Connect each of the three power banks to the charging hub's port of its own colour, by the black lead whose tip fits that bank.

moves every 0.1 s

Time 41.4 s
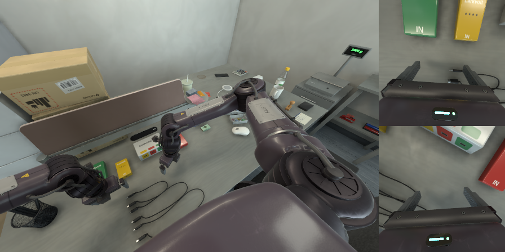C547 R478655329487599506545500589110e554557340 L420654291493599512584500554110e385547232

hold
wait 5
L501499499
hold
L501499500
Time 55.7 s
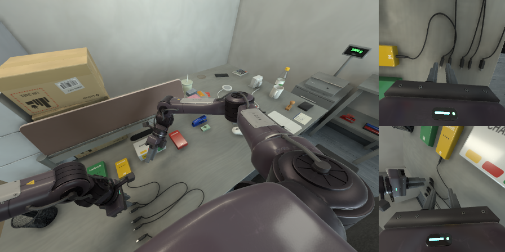C547 R455639324463569438520571568029e547568339 L440651283512599507554500416019e387542235

hold
L500499499
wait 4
R501500498 L500500499
R501500497
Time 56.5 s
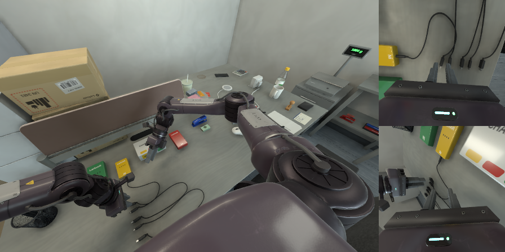C547 R455640324463570438520571568029e548568339 L440651283512599507554500416019e387542235

L500500499
hold
hold
L496508497500507500500e498509498
L492517495501514500500e496519494
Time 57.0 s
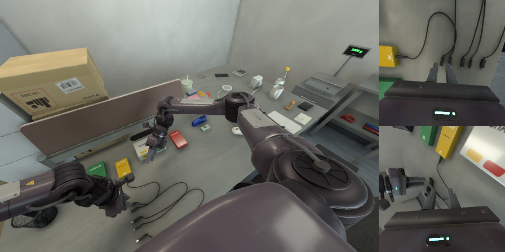C547 R455640324463570438520571568029e548568339 L439653283512599507550500413019e386543234

L492520495501514500500e496521494
L494519497500511500500e497520496
L496518498500506500500
L499516498
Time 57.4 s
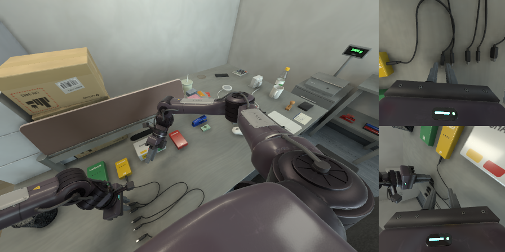C547 R455640324463570438520571568029e548568339 L436661282513599505535500406019e385551232

L501509499
hold
hold
L500499499500500500481
hold
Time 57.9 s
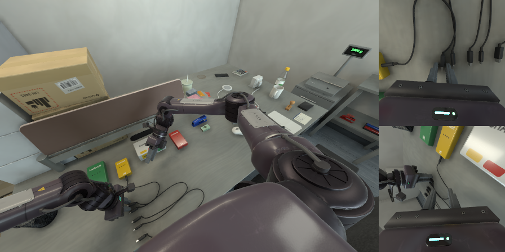C547 R455640324463570438520571568029e548568339 L436664282513599505535500406019e385553233

hold
L501500499
hold
hold
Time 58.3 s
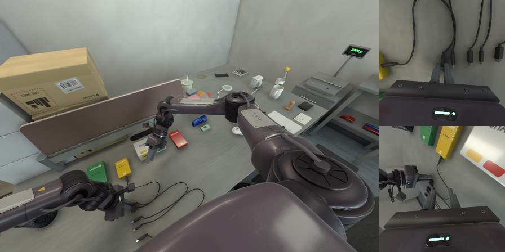C547 R455640324463570438520571568029e548568339 L436664282513599505535500406008e385553233

hold
hold
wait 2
L501488501506505501500
L501478505513510501500
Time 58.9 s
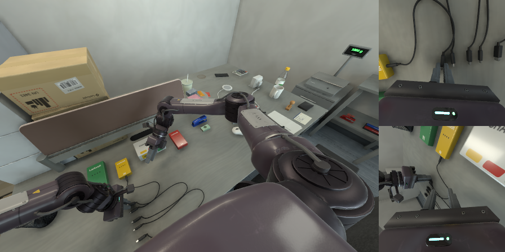C547 R455640324463569438520571568029e548568338 L436661282513599510530506405008e385552231

L502474511517513500500
L504477518519515500500
L507483529521516500500
L509490537522516500500
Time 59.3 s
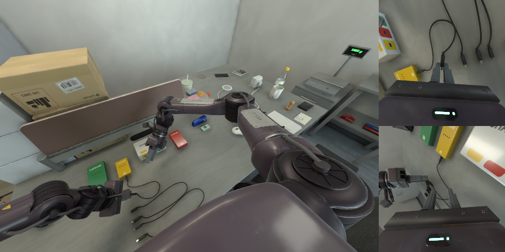C547 R455640324463570438520571568029e548568339 L438652293518592535508534406008e382549221

L510495541522516501500
L511496542521516501500e501517502
L511496541521515500500
R500500497 L510496538520514500500
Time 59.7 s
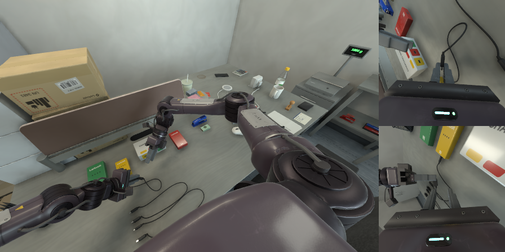C547 R455640324463570438520571568029e548568339 L442651311528578557487562422008e382555221

R497507491 L508497529515511500500
R493514485 L506498518510508500500
R491517482 L503499508
R491518482 L502499502
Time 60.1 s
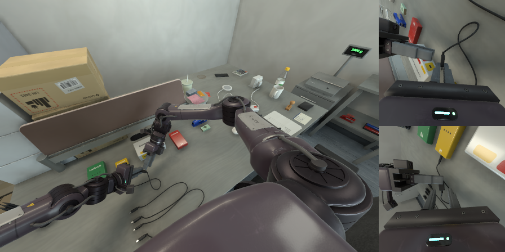C547 R451646318463570438520571568029e546572337 L444650318533570563479570432008e383559223

R493515486
R495510490500500500471
R498504494
R500501497
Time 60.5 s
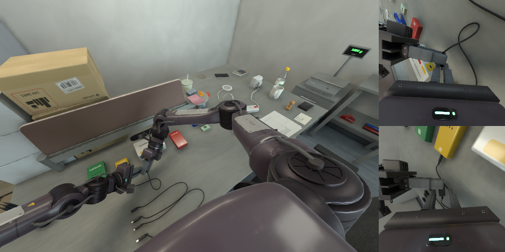C547 R449650314463569438520571568024e543575336 L445650318533570563480570432008e383559224

hold
hold
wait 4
L500500499501500500511
hold
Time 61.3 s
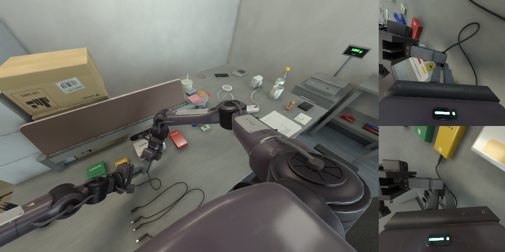C547 R449650314463570438520571568015e543575336 L444650318534570563480571432008e383559224

hold
hold
hold
hold
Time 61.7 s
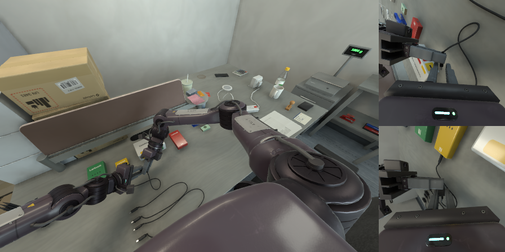C547 R449650314463569438520571568015e543575336 L444650318534570563480571433019e383559223

L500498498499500499500
L491490493494496496500
L481482492490492493495
L480481507486488489500
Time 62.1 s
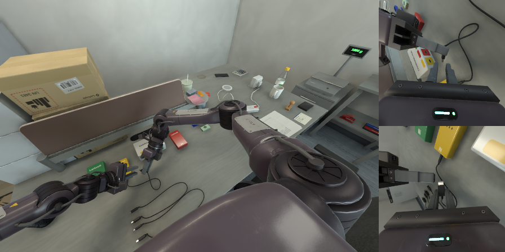C547 R449650314463569438520571568015e543575337 L439645316534574558491564424019e382556220

R501500500501501499500 L483483527482486487490e506487526
R501503504505505496500 L486485543481486487500e512491543
R500504509509509494500 L489486550481486487500e518496549
R500505511513513491500 L491487549481485487500e523499551
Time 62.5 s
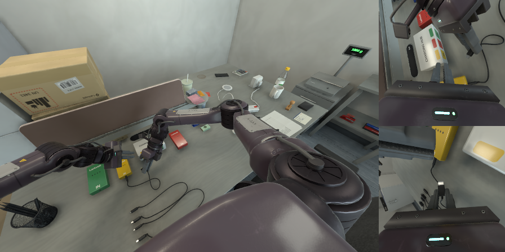C547 R449652317463578449532562571015e545575336 L432639335539581544521539410008e386552234

R501507512515516489500 L491490548482485487492e530501552
R501508513516517488500 L493502542483485487500e535509550
R500507514516517488500 L496514536483486488500e543514551
R499507513517516487500e479493500 L499520526486489490500
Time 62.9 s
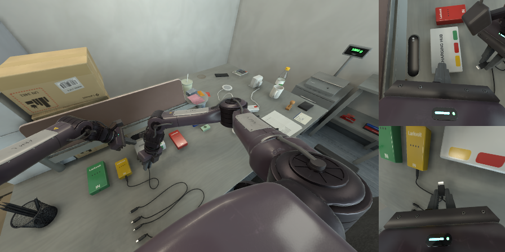C547 R449655323469593479560536571015e544573337 L430642353547582531544508411000e401554256

R500507513517516487500e472491499 L500519517491492493500
R500506512516517487500 L500512507496495497500
R500506511516517488500
R499503508513513491500
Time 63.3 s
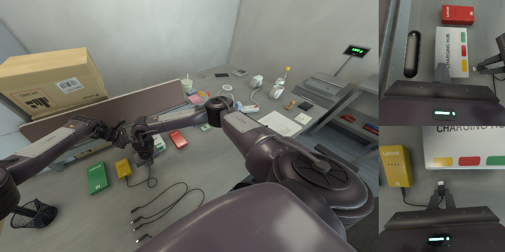C547 R449658328485599508580508559015e531571335 L430646356550582529550500413000e410560263

R499502506509509493500 L499499498500500500500
R499501505505505496500
R499500504
R500500502
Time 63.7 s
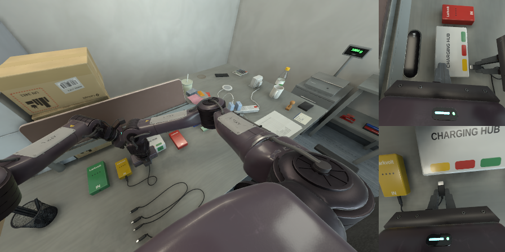C547 R448659331491598515584500554015e524570333 L430646356550582528550500413000e410560264

R500499500
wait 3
L501499498
hold
R500499502 L501503498
R498499504 L501508498
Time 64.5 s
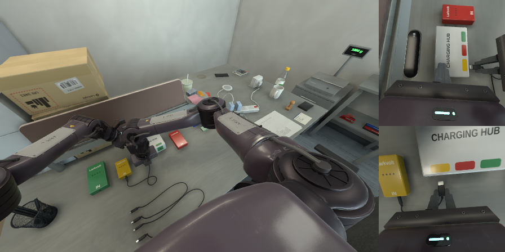C547 R448659331491598514584500554015e524570333 L430647356550582529550500413000e410560264

R498500504 L501510498
R499500503 L500510498
L500511497
R500500501 L500515496
